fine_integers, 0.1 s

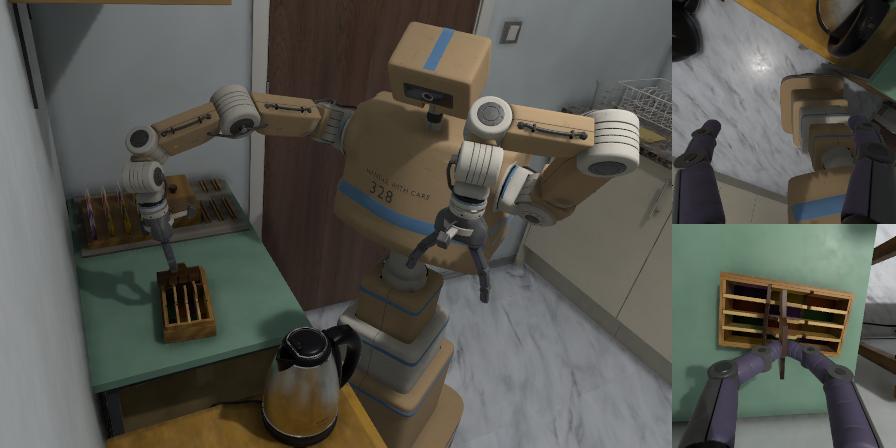R 475 -391 135, -11 17 -98, 53 84 8, 0, tips 0 -8 145, 0 7 146. L 352 209 339, 0 0 -100, 0 -100 0, 126, tips 0 75 146, 0 -74 147. Base. Camera 1147 415 937, -73 -42 -54, -55 83 10
47515,-39103,13483,-8197,-28636,-1926,0,0,-803,14483,0,700,14601,35214,20907,33868,-31405,-3,27,12610,0,7456,14601,0,-7404,14655,0,0,0

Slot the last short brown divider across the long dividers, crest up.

49071,-35600,12346,-9451,-28328,-2196,0,0,1271,13280,0,-2452,12551,35224,20975,33843,-31413,-3,46,12610,0,7456,14601,0,-7404,14655,-2,0,0
